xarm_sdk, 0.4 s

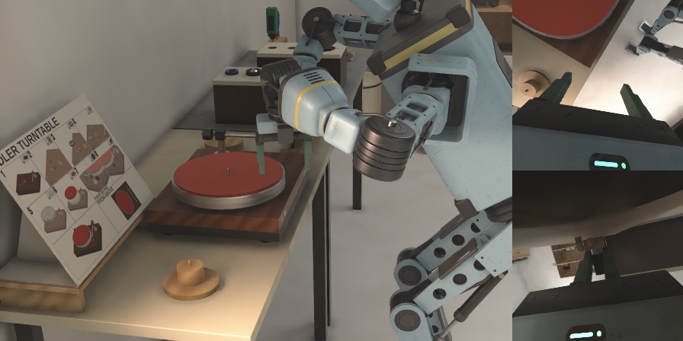R 453 -333 43, -1 -94 -34, 100 -1 -1, 19. L 377 359 202, 2 -10 -99, -95 -31 1, 90. Base. Camera 49 1899 856, 23 -89 -39, -97 -23 -5
right.set_servo_cartesian([453.0, -332.9, 43.3, -177.9, 70.0, 91.4])
right.set_gripper_position(147)
left.set_servo_cartesian([377.3, 359.2, 201.6, 179.4, -6.0, -71.8])
left.set_gripper_position(695)
base.move(0.0, 0.0, 0.0)

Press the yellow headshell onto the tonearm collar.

right.set_servo_cartesian([452.2, -331.7, 61.4, -178.2, 69.5, 90.7])
right.set_gripper_position(11)
left.set_servo_cartesian([377.3, 359.3, 201.7, 179.4, -6.0, -71.8])
